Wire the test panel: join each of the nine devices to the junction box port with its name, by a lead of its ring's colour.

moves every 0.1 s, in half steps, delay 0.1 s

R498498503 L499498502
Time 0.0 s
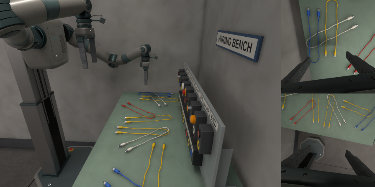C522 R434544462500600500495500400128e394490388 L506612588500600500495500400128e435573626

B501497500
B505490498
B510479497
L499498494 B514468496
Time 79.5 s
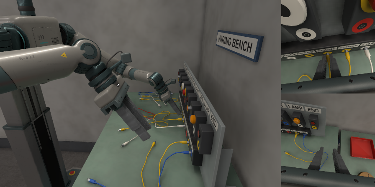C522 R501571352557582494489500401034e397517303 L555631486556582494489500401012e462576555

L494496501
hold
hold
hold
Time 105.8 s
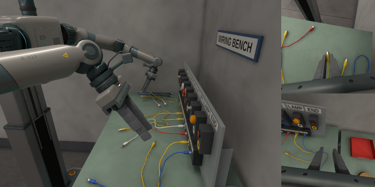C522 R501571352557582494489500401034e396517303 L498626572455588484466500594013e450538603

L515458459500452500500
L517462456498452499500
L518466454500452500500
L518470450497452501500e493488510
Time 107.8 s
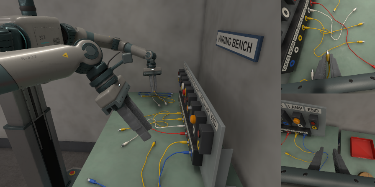C522 R501571352557582494489500401034e396517303 L520614530510588453402500478013e445535608

L531508456498452499500
L531510456500452500500
L532512459500452500500
L532512459500450500500
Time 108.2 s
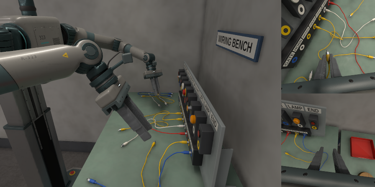C522 R501571352557582494489500401034e396517303 L526615522523588458413500451013e449538605

L531514460500450500500
L532516461501450498500
L533516464501452498500
L535518465500452500500e534532451
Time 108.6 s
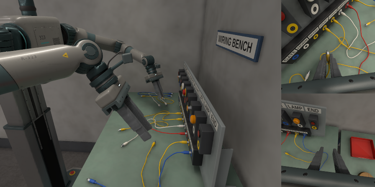C522 R501571352557582494489500401034e396517303 L532618515534588467430500428013e453543599

L533518467498452499500e538530446
L534520470500450500500
L535522472501450498500
L536524474500452500500
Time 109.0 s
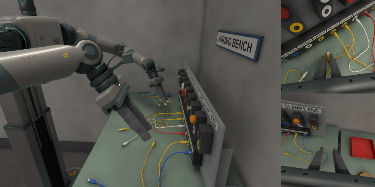C522 R501571352557582494489500401034e396517303 L538622509542588478454500411013e459548590

L537526476500452500500
L539526480500454500500
L537528483501460498500
L536528488501472498500
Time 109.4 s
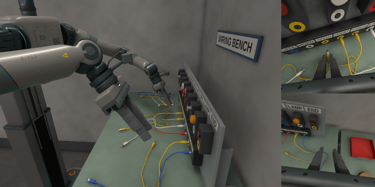C522 R501571352557582494489500401034e396517303 L545627505547588490480500402013e464555578

L533526490
L522516495
hold
hold
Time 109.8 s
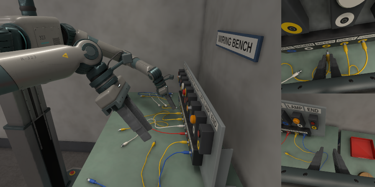C522 R502571352557582494489500401034e396517303 L551631503548588495489500401013e466557573

L499498502
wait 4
L498498503
hold
hold
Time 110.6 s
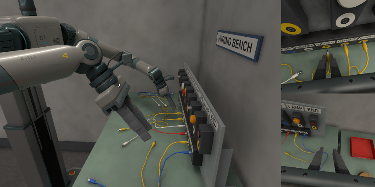C522 R501571352557582494489500401034e396517303 L551631503548588495489500401013e466557573

hold
L509498501
L519498500
L524496499
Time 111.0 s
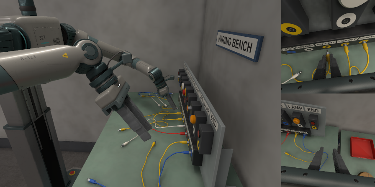C522 R501571352557582494489500401034e396517303 L552631504548588495489500401013e467557572

L525496497
L525498497
L525498497
L527498499
